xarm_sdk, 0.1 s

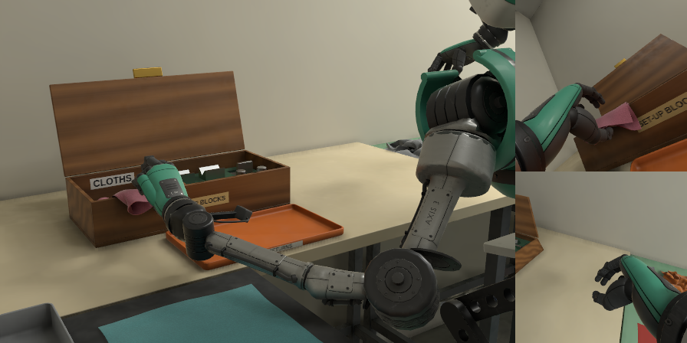R 495 -210 242, 0 51 -86, 100 0 0, 18, tips 15 31 124, 24 63 125, 6 63 125, -10 41 66, -21 39 60. L 498 564 102, 92 1 -40, -40 -1 -92, 50, tips 15 -14 124, 23 -80 125, 6 -79 125, -10 -40 66, -22 -39 60. Base. Camera -514 946 434, 82 -50 -27, -52 -85 -1
right.set_servo_cartesian([494.7, -209.8, 241.8, -179.7, -30.4, 90.0])
right.set_gripper_position(157)
right.move_thumb(15.0, 30.6, 124.1)
right.move_index(23.6, 63.3, 124.8)
right.move_middle(6.3, 63.5, 125.2)
right.move_ring(-9.8, 40.7, 66.0)
right.move_little(-21.4, 39.3, 59.5)
left.set_servo_cartesian([497.6, 564.4, 101.6, -113.5, -0.1, -89.1])
left.set_gripper_position(446)
left.move_thumb(15.2, -14.2, 124.4)
left.move_index(23.5, -79.8, 125.5)
left.move_middle(6.4, -79.3, 125.4)
left.move_ring(-9.8, -40.2, 66.1)
left.move_little(-21.6, -39.2, 59.7)
base.move(0.0, 0.0, 0.0)

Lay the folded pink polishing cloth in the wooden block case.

right.set_servo_cartesian([495.0, -209.8, 241.9, -179.7, -30.4, 90.0])
right.set_gripper_position(161)
right.move_thumb(15.0, 30.1, 124.0)
right.move_index(23.6, 64.0, 124.8)
right.move_middle(6.3, 63.8, 125.1)
right.move_ring(-9.8, 40.8, 66.1)
right.move_little(-20.9, 39.6, 58.9)
left.set_servo_cartesian([495.6, 564.6, 102.3, -113.2, -0.2, -89.1])
left.set_gripper_position(363)
left.move_thumb(15.2, -23.3, 123.4)
left.move_index(23.5, -74.8, 124.5)
left.move_middle(6.4, -75.3, 124.4)
left.move_ring(-9.8, -40.2, 64.0)
left.move_little(-20.6, -39.2, 57.6)
